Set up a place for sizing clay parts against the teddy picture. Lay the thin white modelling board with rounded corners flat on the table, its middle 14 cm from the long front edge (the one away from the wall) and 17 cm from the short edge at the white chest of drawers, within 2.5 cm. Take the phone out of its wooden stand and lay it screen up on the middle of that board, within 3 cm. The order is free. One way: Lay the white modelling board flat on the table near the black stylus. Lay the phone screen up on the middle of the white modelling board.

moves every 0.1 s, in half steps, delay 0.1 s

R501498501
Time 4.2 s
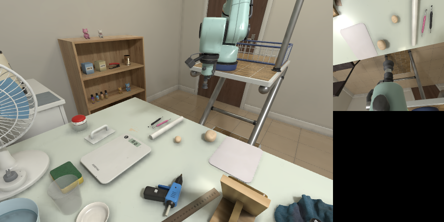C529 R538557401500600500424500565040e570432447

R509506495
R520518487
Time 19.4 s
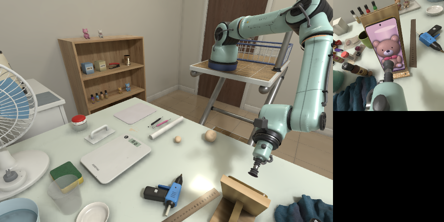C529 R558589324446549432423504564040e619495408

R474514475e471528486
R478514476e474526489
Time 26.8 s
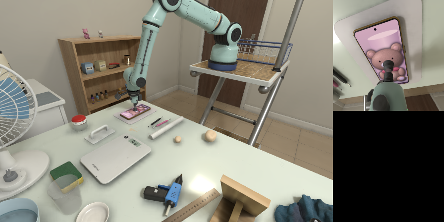C529 R458612456499600500426500568040e502479461

R501426501
R503420500
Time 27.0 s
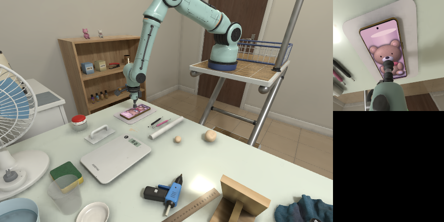C529 R458606456499600500426500568040e503474462

R503420500
R503430500
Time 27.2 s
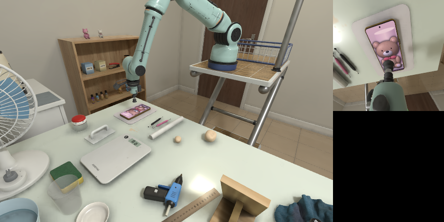C529 R458598456499600500426500568040e506467463

R501444501
R501460501
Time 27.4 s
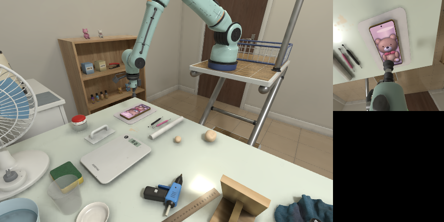C529 R459590456499600500426500568040e509461465

R501472501
R503486500
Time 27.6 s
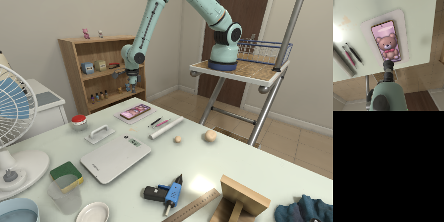C529 R458585456499600500426500568040e511458466

hold
hold
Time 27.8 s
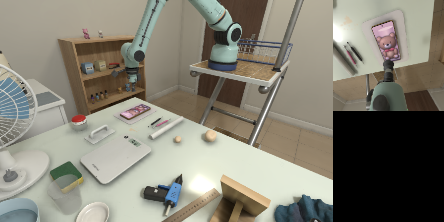C529 R458584456499600500426500568040e512457466

hold
hold
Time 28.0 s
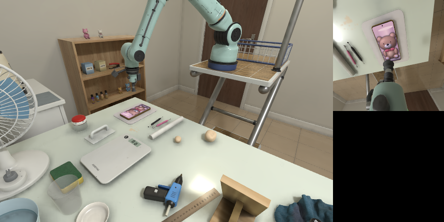C529 R459584456499600500426500568040e512457466

hold
hold
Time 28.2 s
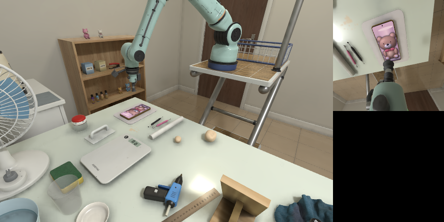C529 R459584456499600500426500568040e512457466

hold
hold
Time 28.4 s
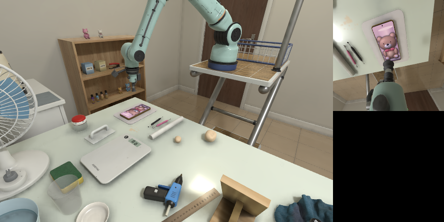C529 R459584456499600500426500568040e512457466

hold
hold
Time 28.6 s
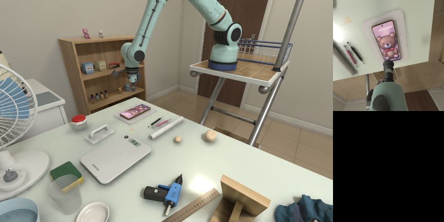C529 R459584456499600500426500568040e512457466

done
